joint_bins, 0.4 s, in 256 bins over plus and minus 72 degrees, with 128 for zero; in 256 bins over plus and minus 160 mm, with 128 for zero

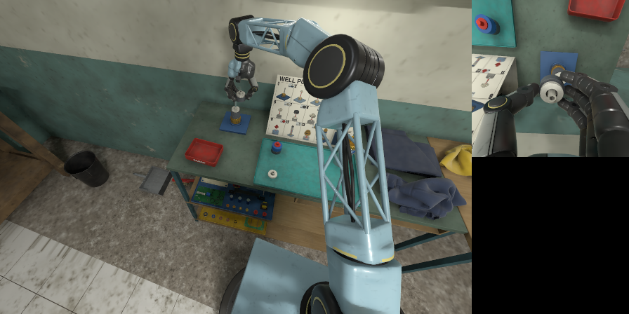R joints -21 52 32 59 -26 75 -50, 753 505 214, 1 0 -100, -15 99 0, 45, tips 0 -33 176, 30 26 177, 0 36 179, -30 26 177. Torso joints 469. Camera 8 231 791, 55 22 -81, 38 -93 0

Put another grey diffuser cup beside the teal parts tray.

143 112 129 165 131 108 127 51 128 125 128 128 128 128 128 129 128 128 129 128 128
